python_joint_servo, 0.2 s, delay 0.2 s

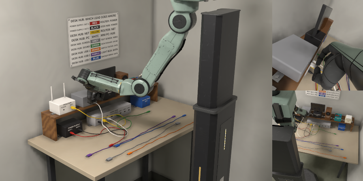R joints -15 24 75 -42 -98 106, 669 8 954, 23 -5 -97, -5 -100 4, 0, tips 23 43 129, 27 68 131, 8 54 75, -14 51 67. Torso joints 789. Base. Camera -828 1600 1760, 56 -76 -32, -80 -59 0
arm.servo_j([-0.268, 0.421, 1.312, -0.732, -1.713, 1.850])
arm.gripper.move(0.000)
arm.move_thumb(0.023, 0.043, 0.129)
arm.move_index(0.027, 0.068, 0.131)
arm.move_middle(0.008, 0.054, 0.075)
arm.move_ring(-0.014, 0.051, 0.067)
torso.move(0.789)
base.move(0.000, 0.000, 0.000)

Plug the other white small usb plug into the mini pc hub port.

arm.servo_j([-0.268, 0.427, 1.306, -0.730, -1.708, 1.849])
arm.gripper.move(0.001)
arm.move_thumb(0.027, 0.066, 0.115)
arm.move_index(0.029, 0.046, 0.117)
